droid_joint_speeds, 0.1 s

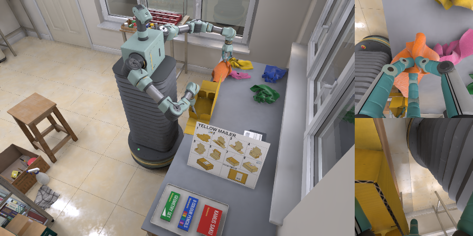R joints 60 19 -93 107 101 -100 -27, 332 -18 765, -18 5 -98, -83 53 18, 142, tips 0 -110 126, 96 55 129, -95 55 129. L joints 65 67 -70 64 122 -100 -121, 474 559 871, 0 -14 -99, 84 54 -7, 4, tips 0 11 146, 4 -5 149, -11 -8 145. Torso joints 384. Base. Camera 752 -1170 2036, -27 61 -75, 93 37 -3

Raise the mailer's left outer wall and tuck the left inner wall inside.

[0.00, 0.00, 0.00, 0.00, 0.00, 0.00, 0.00, 0.00, 0.000, 0.000, 0.000, 0.000, 0.000, 0.000, 0.000, 0.000, 0.000, -0.12, -0.07, 0.05, -0.23, -0.05, 0.12, -0.23, 0.76, 0.000, 0.000, 0.000, 0.000, 0.000, 0.000, 0.000, 0.000, 0.000, 0.000, 0.000, 0.000, 0.00]
